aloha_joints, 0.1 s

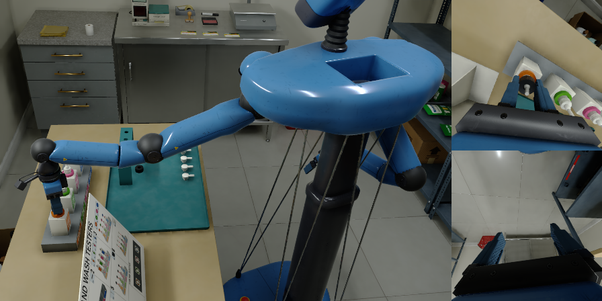R joints -4 -60 143 -3 -52 6, 211 -215 18, 52 0 -85, 0 100 0, 94. L joints 78 60 41 0 -101 -166, 212 853 150, 0 -1 -100, 100 3 0, 32. Torso joints 683. Base. Camera -945 867 1160, 72 -39 -58, -43 -90 7
[1.367, 1.053, 0.709, -0.001, -1.768, -2.906, 0.35, -0.077, -1.049, 2.498, -0.054, -0.903, 0.099, 1.00, 0.683, 0.000, 0.000, 0.000]

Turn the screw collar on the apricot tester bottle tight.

[1.367, 1.055, 0.707, -0.001, -1.768, -2.906, 0.48, -0.074, -1.049, 2.498, -0.053, -0.902, 0.096, 1.00, 0.683, 0.000, 0.000, 0.000]
